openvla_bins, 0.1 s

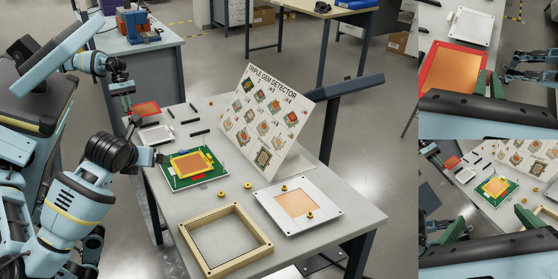R -171 51 898, 19 12 98, 98 7 -19, 110. L -358 -133 1476, 28 96 -8, -92 24 -31, 10. Base. Camera 749, -5 -84 -54

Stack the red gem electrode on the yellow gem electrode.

128 128 128 128 128 128 255 135 124 117 128 123 122 0 128 128 128
